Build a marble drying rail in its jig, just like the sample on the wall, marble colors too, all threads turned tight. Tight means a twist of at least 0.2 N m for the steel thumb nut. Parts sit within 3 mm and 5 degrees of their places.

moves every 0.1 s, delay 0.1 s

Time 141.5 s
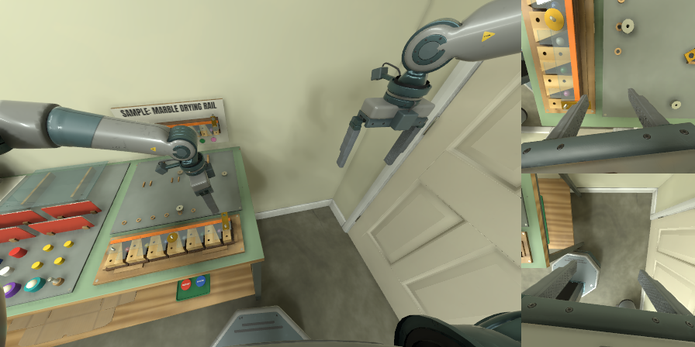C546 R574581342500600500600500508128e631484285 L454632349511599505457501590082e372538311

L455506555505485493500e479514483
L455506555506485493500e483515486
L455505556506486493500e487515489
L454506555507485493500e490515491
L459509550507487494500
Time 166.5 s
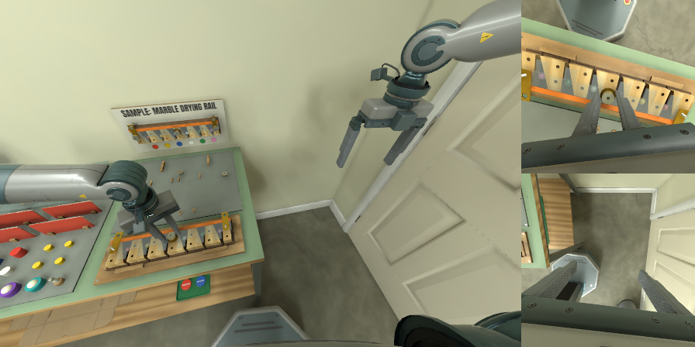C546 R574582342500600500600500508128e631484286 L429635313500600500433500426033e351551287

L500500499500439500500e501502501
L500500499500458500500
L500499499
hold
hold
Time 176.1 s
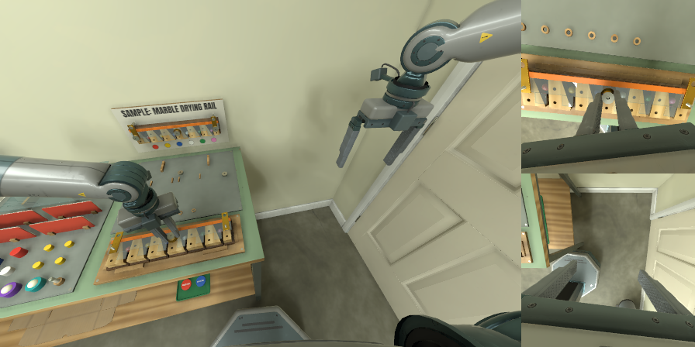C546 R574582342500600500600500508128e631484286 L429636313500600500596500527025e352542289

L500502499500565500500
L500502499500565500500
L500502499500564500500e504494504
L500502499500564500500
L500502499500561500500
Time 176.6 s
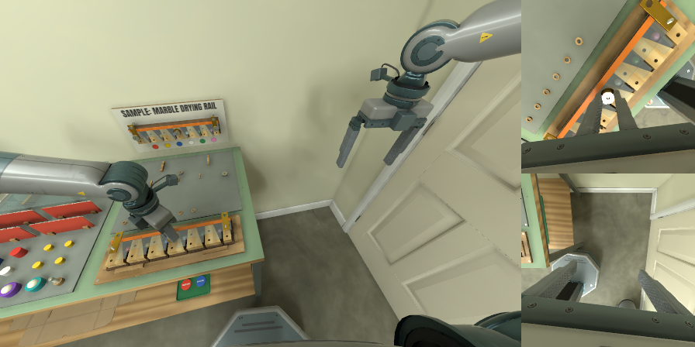C546 R574582342500600500600500508128e631484286 L429636313500600500573500432025e354538290

L500502499500542500500
L500502499500521500500
hold
hold
hold
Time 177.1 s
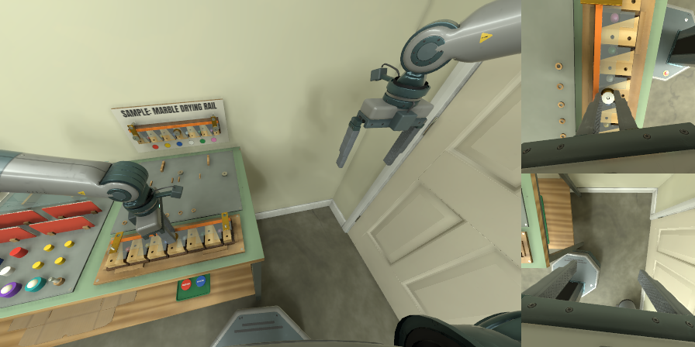C546 R574582342500600500600500508128e631484286 L429636313500600500542500409025e354537290

L501500499500478500510
L501499499500456500508e499503500
L501499499500441500500
L500499499500438500500e498503499
L500499499500438500500
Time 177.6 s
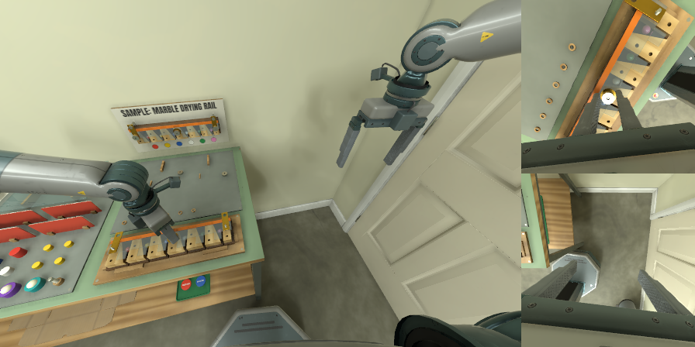C546 R574581342500600500600500508128e631484286 L430635313500600500592500461033e353539290

L500499499500439500500
L500500499500439500500e498506499
L500500499500438500500
L500499499500438500500e499505499
L500499499500438500500
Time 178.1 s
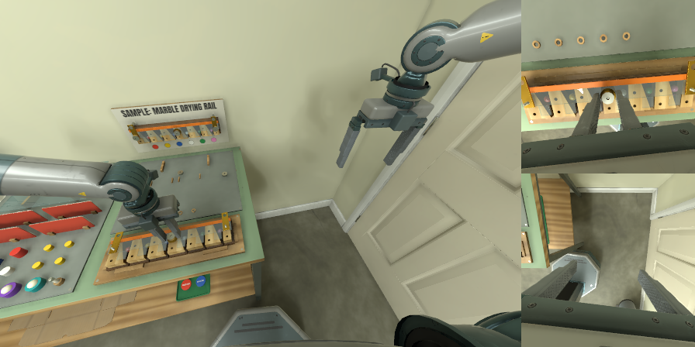C546 R574581342500600500600500508128e631484286 L430635313500600500584500555033e353542289

L500499499500439500500e499506499
L500499499501439500500
L500500499501439500500e498503499
L500500499500438500500
L501499499500438500500
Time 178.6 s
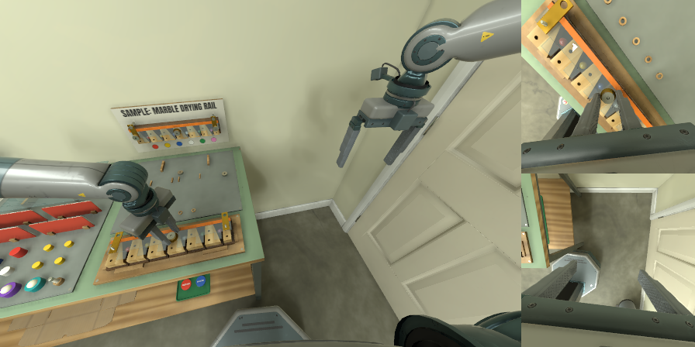C546 R574581342500600500600500508128e631484286 L429636313500600500502500600033e352544289

L501499499500438500500e499506500
L500499499501439500500
L500500499501439500500e498503499
L500500499500439500500
L500500499500438500500
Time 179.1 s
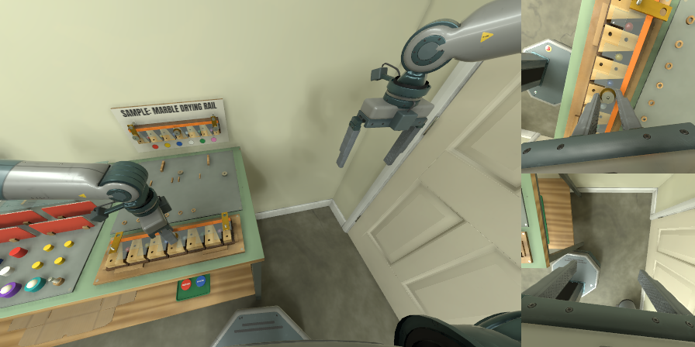C546 R574581342500600500600500508128e631484286 L430636313500600500418500557033e352546288

L500499499500438500500e498504499
L500499499500439500500
L500499499500439500500
L500500499500439500500e500505500
L500500499501438500500
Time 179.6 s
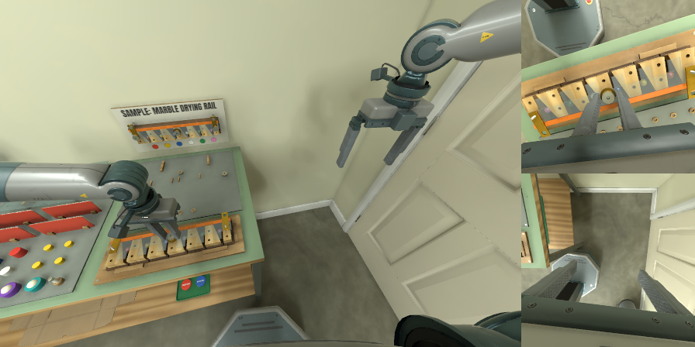C546 R574582342500600500600500508128e631484286 L429636313500600500407500464033e351549288

L500499499501442500500
L501499499500460500500
L500499499
hold
hold
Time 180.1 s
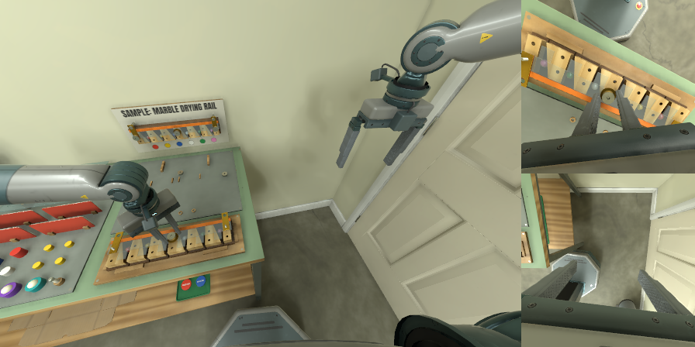C546 R574582342500600500600500508128e631484286 L429636313500600500432500427033e351551287

L500499499500500500500
L500499499500503500467
L500499499500522500500e502496502
L500500499500543500500
L500500499500558500500e501494502
L500501499501562500500
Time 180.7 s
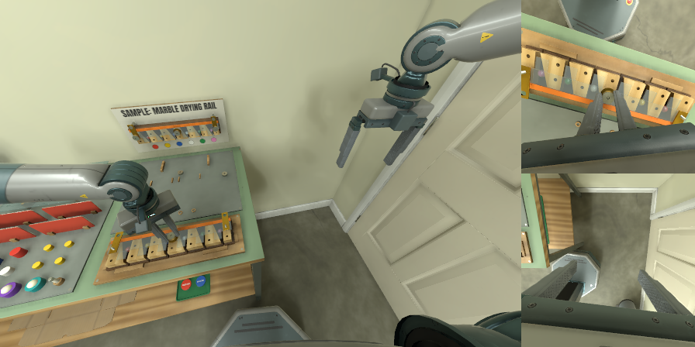C546 R574581342500600500600500508128e631484286 L429635313500600500411500454023e351549287

L500502499501563500500e503493503
L500502499500563500500
L500502499500563500500
L500502499500563500500
L500502499500563500500e502497502
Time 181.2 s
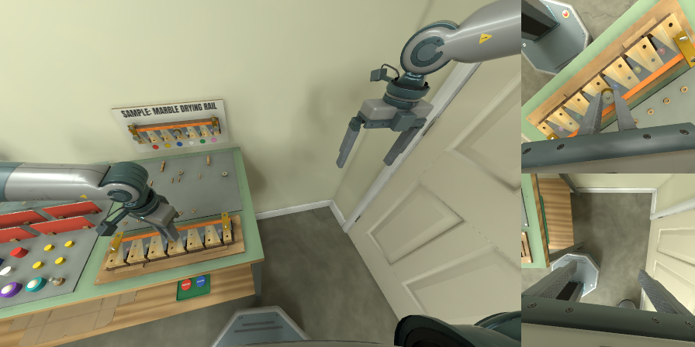C546 R574582342500600500600500508128e631484286 L429636313500600500413500550023e351547288

L500502499500563500500
L500502499500563500500e503495503
L500502499500563500500
L500502499500563500500e504493504
L500502499500563500500
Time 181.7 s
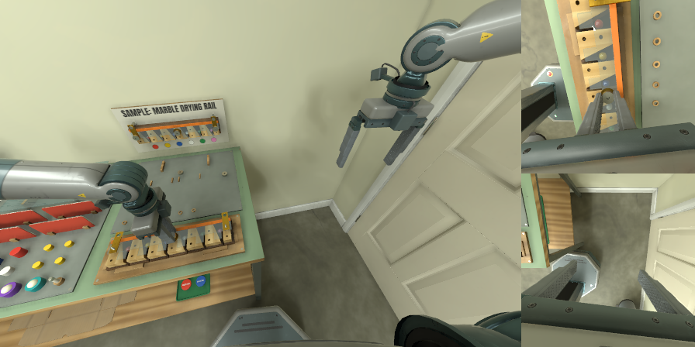C546 R574581342500600500600500508128e631484286 L429636313500600500495500600023e352544288

L500502499500563500500
L500502499500564500500e504495504
L500502499500564500500
L500502499500561500500
L500501499500542500500
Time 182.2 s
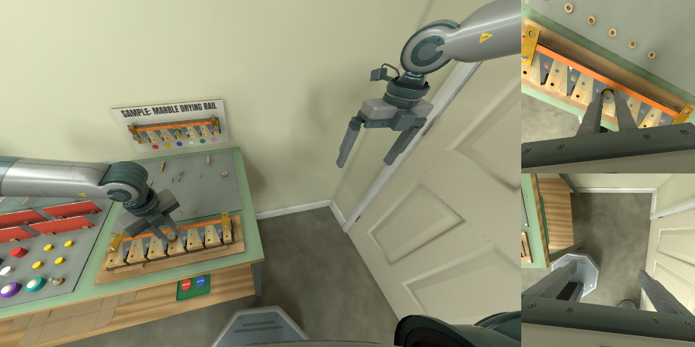C546 R574582342500600500600500508128e631484286 L429636313500600500586500552025e352542289

L500500499500521500500
hold
hold
hold
L501500499501517500500e503496503
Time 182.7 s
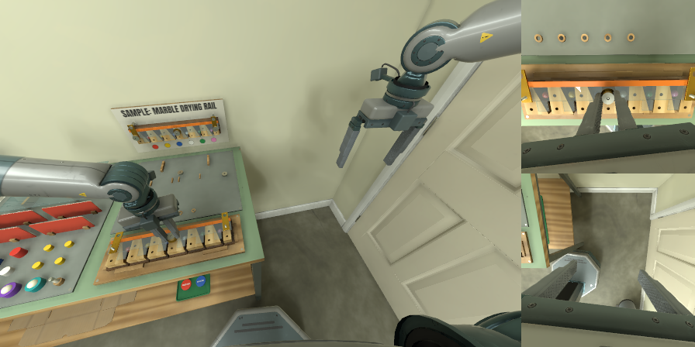C546 R574582342500600500600500508128e631484286 L429636313500600500594500535024e353542289

L501500499501530500500
L500500499500527500500
L500500500500514500500
hold
hold
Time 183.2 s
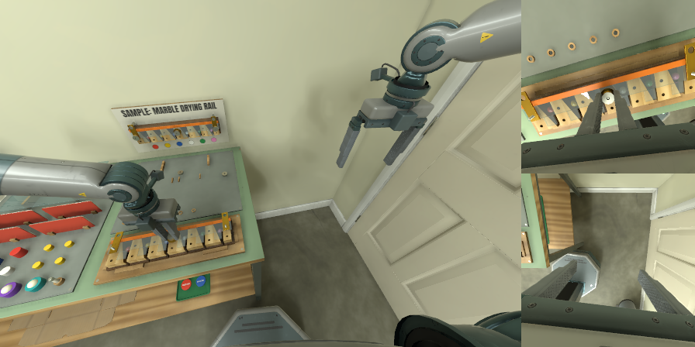C546 R574582342500600500600500508128e631484286 L429636313500600500600500508024e353540290

hold
L500500499500502500514
hold
hold
hold
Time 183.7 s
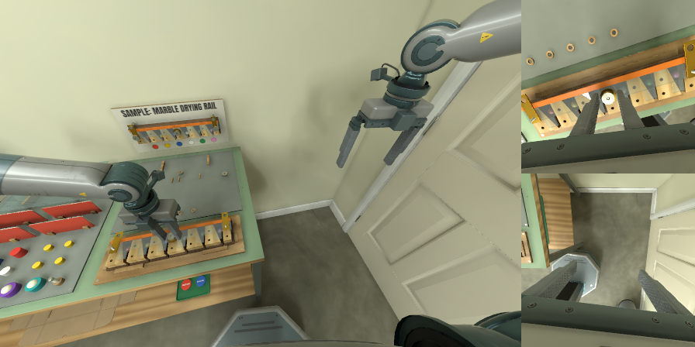C546 R574582342500600500600500508128e631484286 L429636313500600500600500506038e353540290

L500496499500500500500
L500490499500499500500
L499485505500493500500
L496483516500485500500
L491487532500473500500e502492501
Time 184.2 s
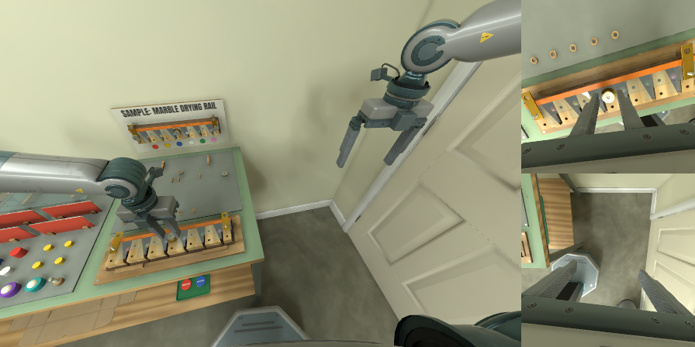C546 R574582342500600500600500508128e631484286 L429631317500600500598500518038e353538289

L487495548500460500500e504495506
L484501559500452500500e508499512
L483504563501448500500e511502516
L482505564501447500500e514503519
L482505563501447501500
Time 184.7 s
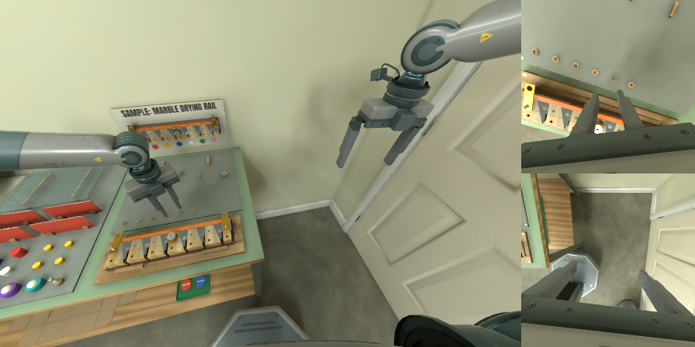C546 R574582342500600500600500508128e631484286 L422632341501600499565500576038e356537293

L482505564501447501500
L483505564501447501500
L483505564501447500500
L482505564502447500500e526507529
L482505564502447501500e529507529
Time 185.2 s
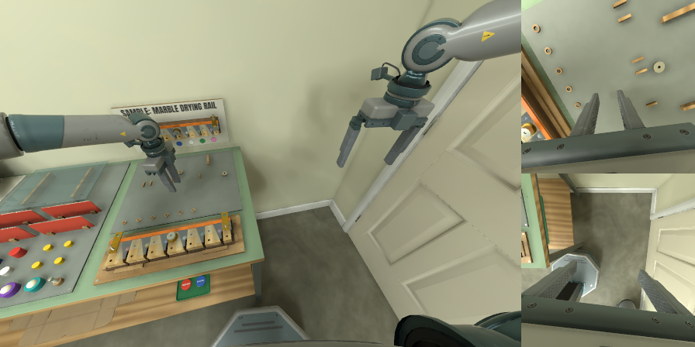C546 R574582342500600500600500508128e631484285 L413635373501600499477501597038e366541305

L482505564501447501500e536509534
L484509557501452501500
L487514546501461501500
L491515530502474501500
L495509515502487501500
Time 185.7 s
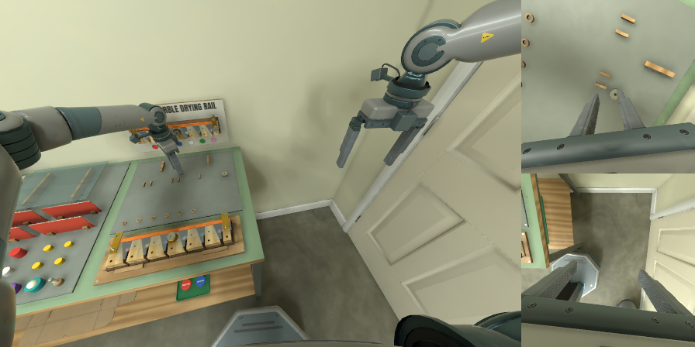C546 R574582341500600500600500508128e631484285 L407640394501600499426501567038e380546317

hold
hold
hold
hold
L500507499
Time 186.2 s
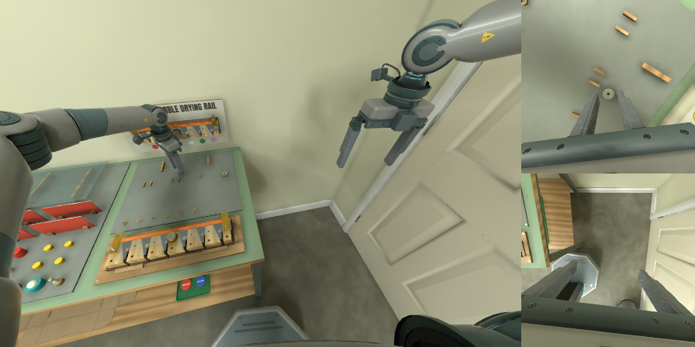C546 R574582342500600500600500508128e631484285 L406641396500600500423500564038e380547318

L499514499
L499516498
L499512498
L500506499
hold
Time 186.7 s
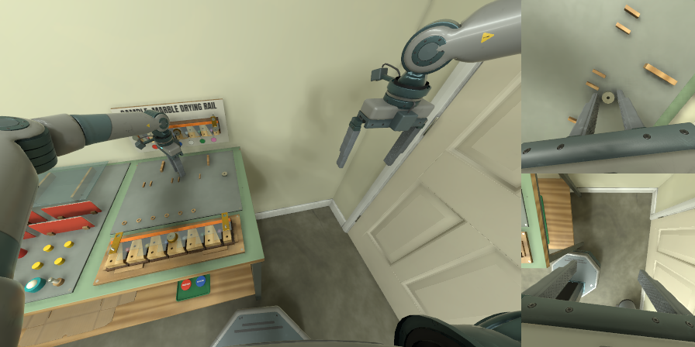C546 R574582342500600500600500508128e631484285 L406646395500600500423500564038e381550318

L500500499
hold
hold
L500499499500500500462
hold
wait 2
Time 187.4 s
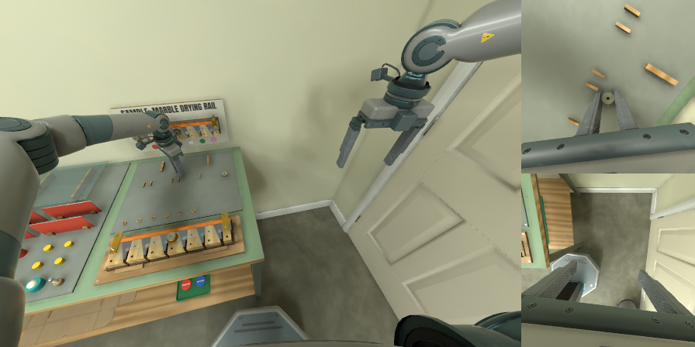C546 R574582342500600500600500508128e631484285 L406647395500600500423500564024e381550318

L500492499
L500481499
L499473493500495500500
L497472482500485500500
L493478467500472500500
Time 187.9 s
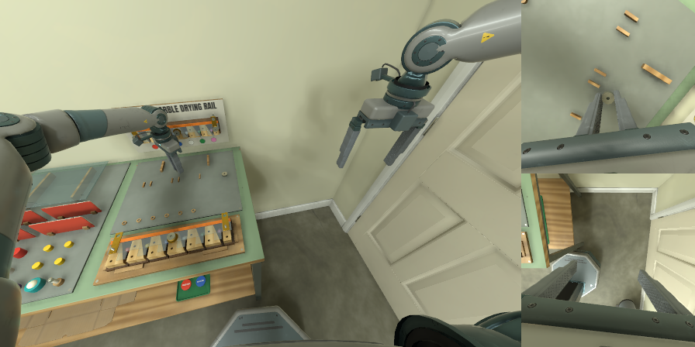C546 R574582341500600500600500508128e631484285 L405638392499600501417499555024e378545316

L489485453500460500500e467478470
L487491443500452499500
L487493437499448499500
L487493435499446499500
L487493435498445499500
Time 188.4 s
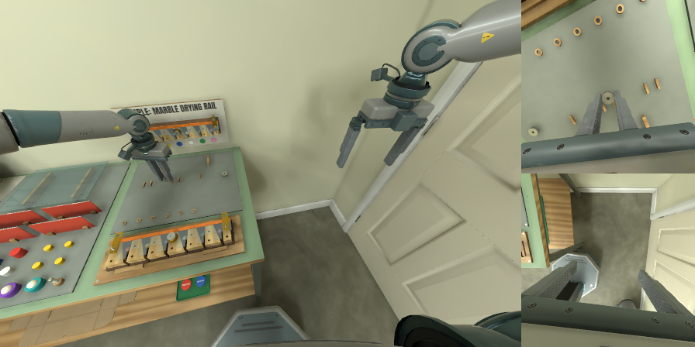C546 R574582342500600500600500508128e631484285 L400634366499600501402500481024e361537299

L487493435498444499500
L486494435499444500500e467505451
L486493435499444500500
L486493436499445500500
L487493436499445500500
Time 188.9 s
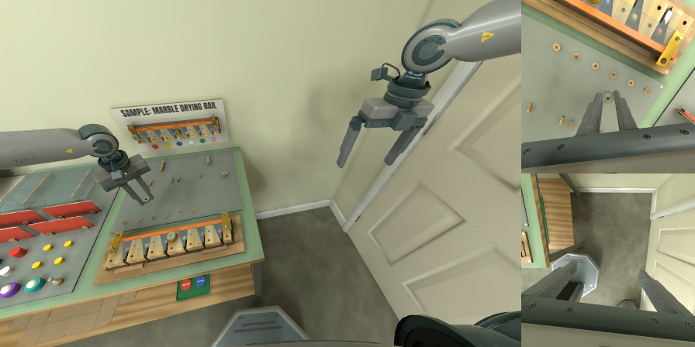C546 R574581342500600500600500508128e631484286 L395631340500600501445501417024e345538275

L487494435499445500500
L487494435499444500500e479513440
L487494435499444499500e482519436
L488497441499449499500e487522441
L490504451498458500500e491521452
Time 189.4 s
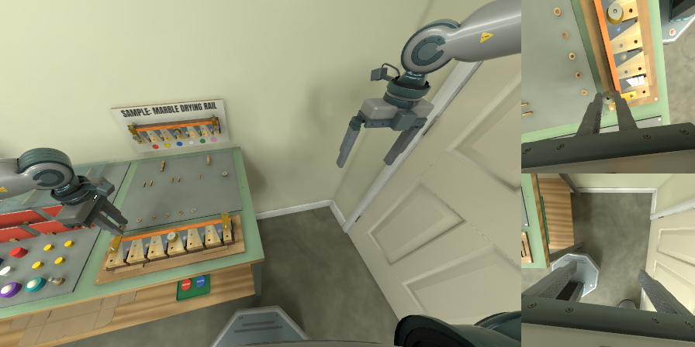C546 R574582342500600500600500508128e631484286 L389629312500600501528501404024e336546246

L492508466498471500500
L496506482499485500500
hold
hold
hold
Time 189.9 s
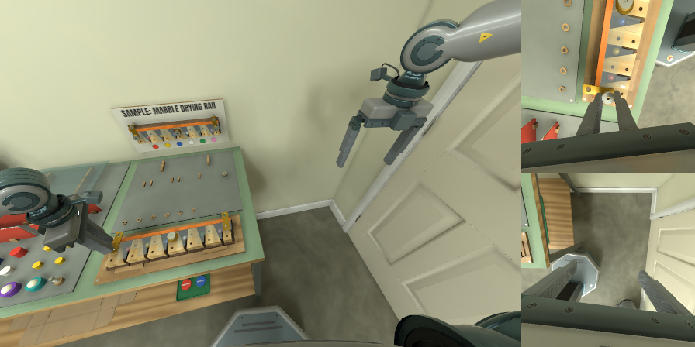C546 R574581342500600500600500508128e631484286 L387631303500600500552500414024e335550237

hold
L501500499500499501500
L502502499
L502504499
L501506499
L500506499
